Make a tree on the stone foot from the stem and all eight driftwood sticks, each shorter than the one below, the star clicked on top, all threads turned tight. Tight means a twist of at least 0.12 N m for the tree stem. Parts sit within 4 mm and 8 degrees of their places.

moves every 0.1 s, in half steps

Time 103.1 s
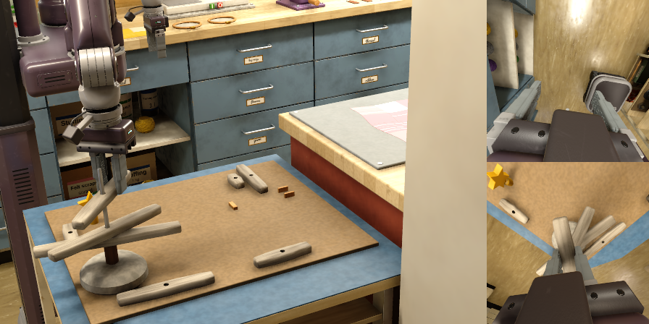C523 R434637552500600500597500474026e425530596 L423652848500600500540500408094e405540808

R498566500
R500546500
R500522500
hold
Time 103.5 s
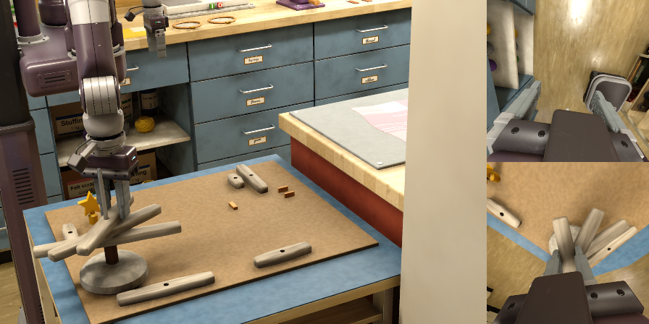C523 R434650551500600500597500474026e426537592 L423651848500600500540500408094e405540808

hold
hold
R500500500500500500518
hold
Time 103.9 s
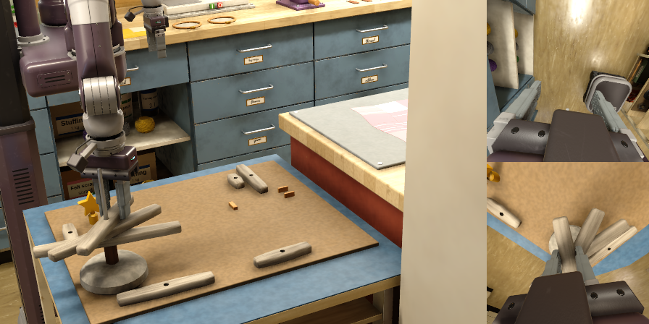C523 R434650552500600500597500474043e426537592 L423652848500600500540500408094e405540808

hold
hold
R498494502
R498470502
R498442500
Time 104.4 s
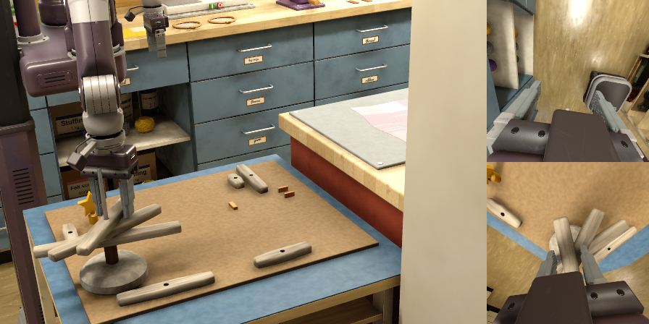C523 R434648552500600500597500474044e426535593 L423651848500600500540500408094e405540808

R500414500
R500398502
R500390500
R498392500
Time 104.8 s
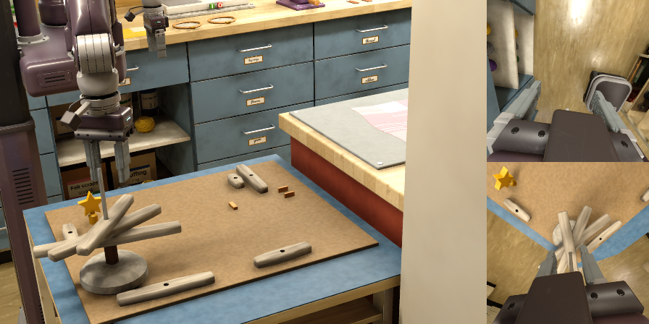C523 R434631552500600499597500474044e424523601 L423652848500600500540500408094e405540808

R498410500
R498434500
R500464500
R500486498
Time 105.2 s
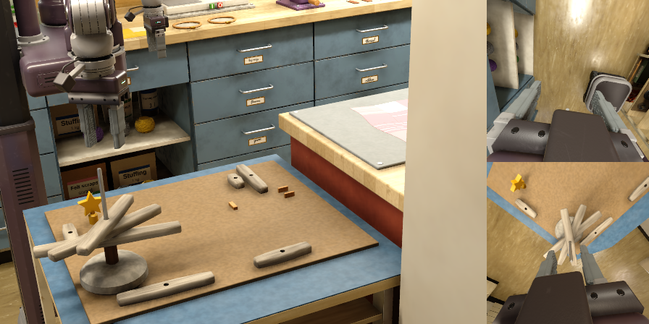C523 R434614552500600499597500474044e423516606 L423652848500600500540500408094e405540808

hold
hold
hold
hold
B497500499
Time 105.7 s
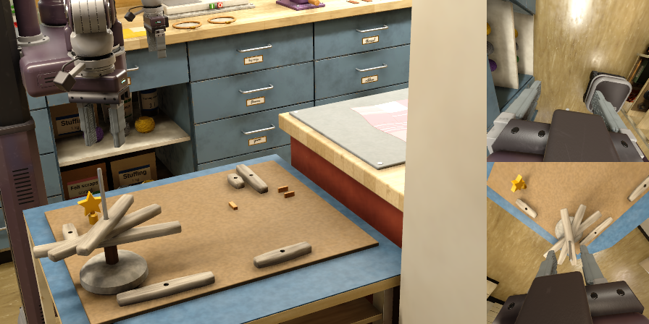C523 R434614552500600500597500474044e423516606 L423652848500600500540500408094e405540808

B489500498
B481499497
B483499498
R492500497
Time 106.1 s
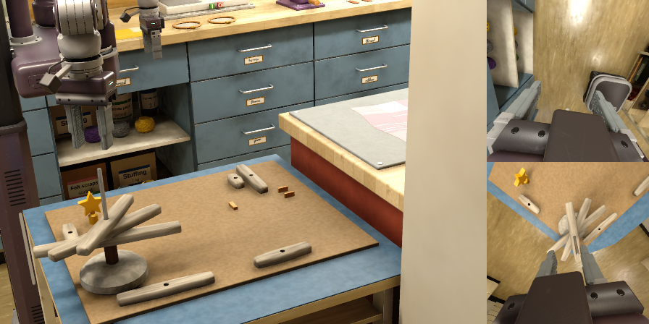C523 R428614549500600500597500474044e417516603 L418651846500600500539500408094e400540805

hold
hold
hold
hold
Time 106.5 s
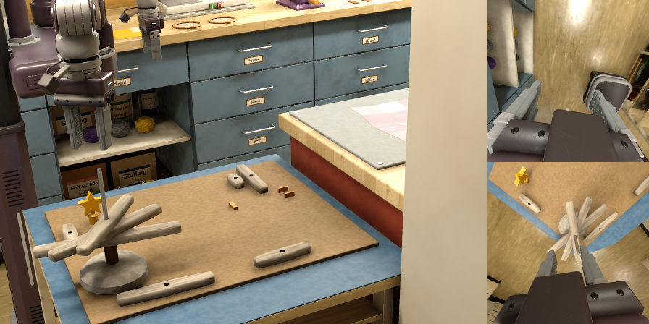C523 R429614549500600500597500474044e417516603 L419652846500600500539500408094e400540805

hold
hold
hold
hold
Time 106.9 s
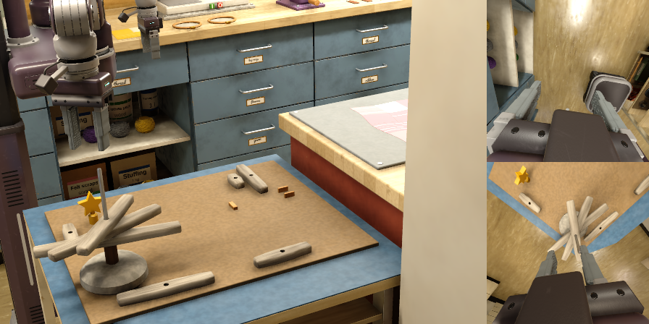C523 R428614549500600500597500474044e417516603 L418651846500600500539500408094e400540805

R503472508
R506450517500502500500
R521470535500508500500
R540512546500518500497
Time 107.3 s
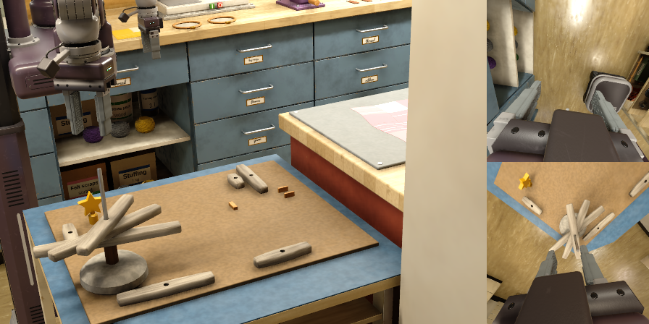C523 R429608551500600499596500473044e417512608 L418651846500600500539500408094e400540805

R554554518500528500500
R558580478500536498500
R557594456500540498500
R555594451500542498500
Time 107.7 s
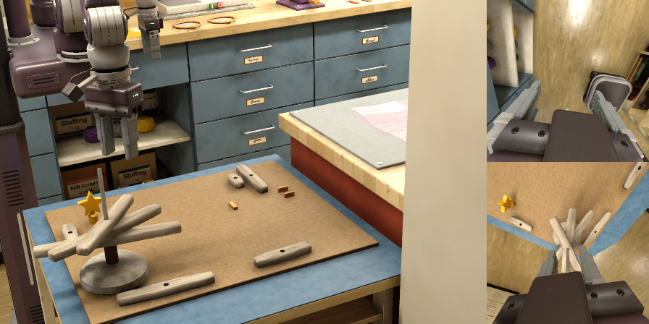C523 R441622551499600500586501450041e425520601 L419652846500600500539500408094e400540805

R555592453500544498500
R555592455498544498496
R555592455498544500500
R555592453498544500500
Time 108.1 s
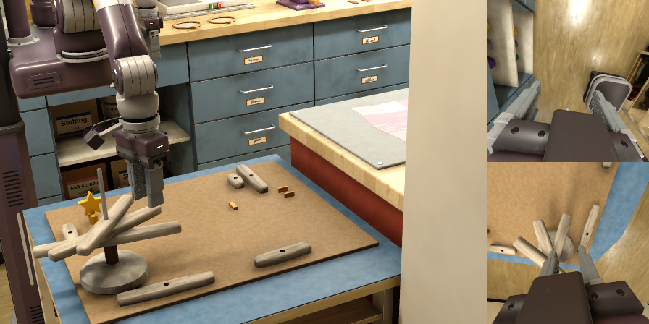C523 R453642542499600501567501425037e433539590 L419652846500600500539500408094e400540805

R555592453496544497500
R553590455496544497500
R544574462496536497500
R532556472498528498497
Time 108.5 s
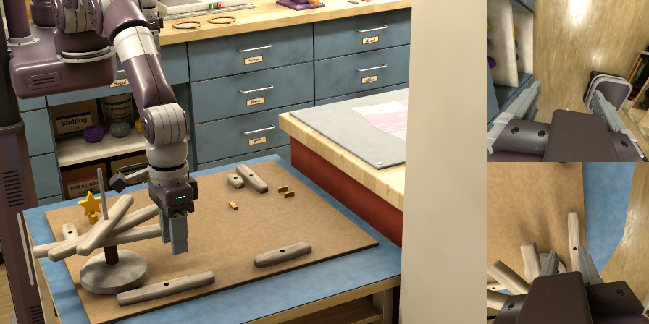C523 R464660533499600501542501409037e440562584 L419651845500600500539500408094e400540805

R516530484498516498500
hold
R498498498
hold
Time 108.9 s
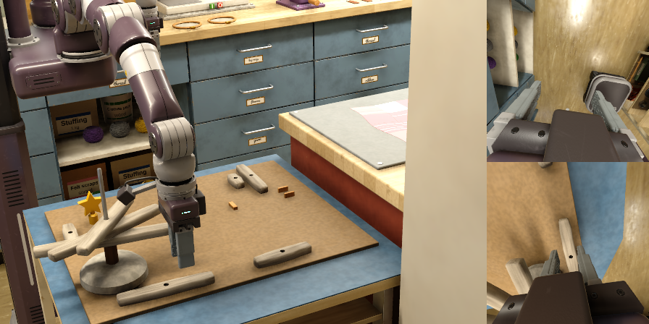C523 R466664531500600500535501406034e441569583 L419651846500600500539500408094e400540805

hold
hold
R500526498500504500511
R500552498500506500512
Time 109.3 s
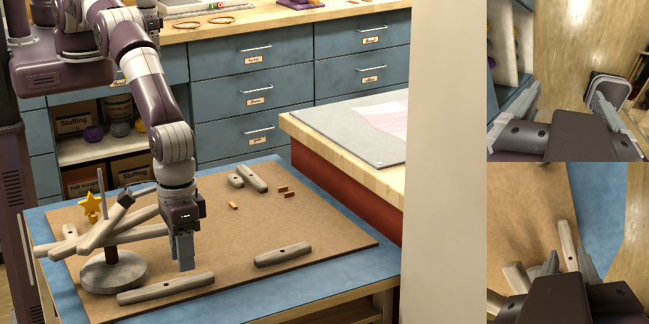C523 R466667531500600501534501406046e441571583 L419652846500600500539500408094e400540805

R500564498500506500500
R500556498
R500536500
R500516500
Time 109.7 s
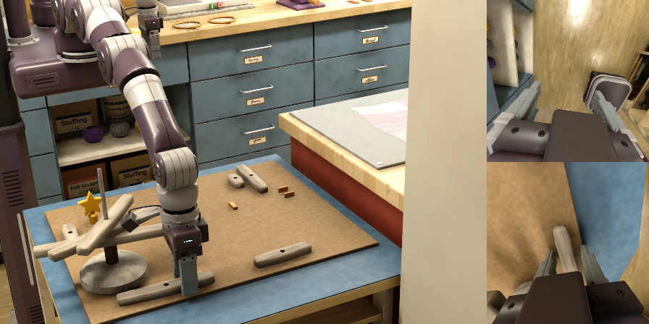C523 R466677531499600501532501405046e441583583 L419651845500600500539500408094e400540805

hold
hold
R498498500498500500460
R498498500498500500460
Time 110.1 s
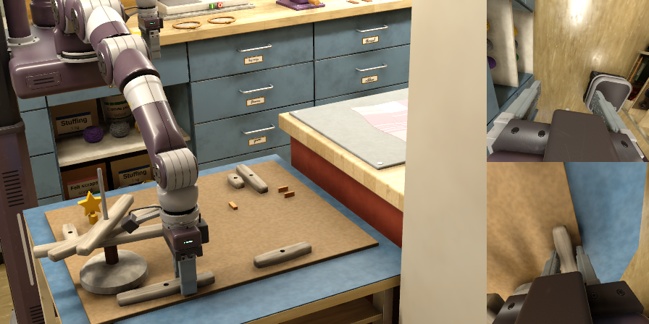C523 R466678531500600500532500405032e441584583 L419652846500600500539500408094e400540805

R498498502500500500469
hold
hold
hold
R498468500
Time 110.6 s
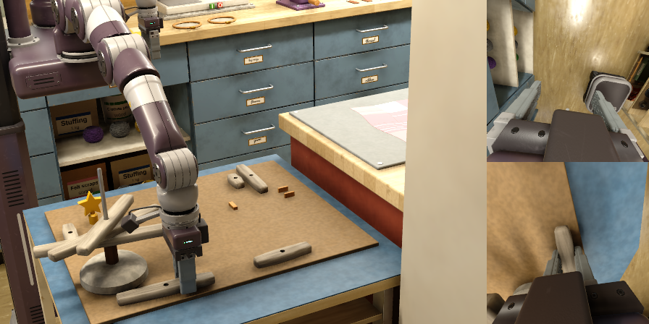C523 R466678531499600500532500405026e441584583 L419651846500600500539500408094e400540805

R498436502500496500500
R489408508500486500500
R477396517502474500500
R469386520502462500500
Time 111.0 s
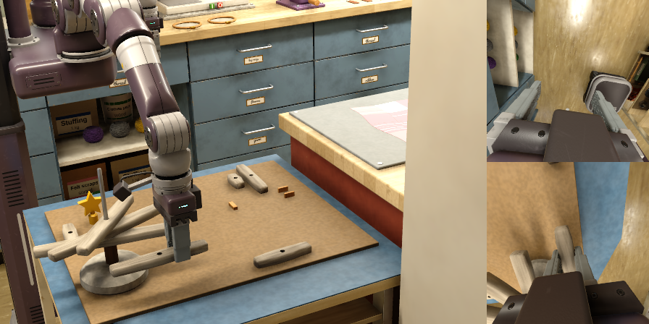C523 R464659532500600499544499410026e440565584 L419652846500600500539500408094e400540805

R464388523502454502500
R462390525502452502500
R462390527502452502500
R462390527502450500500
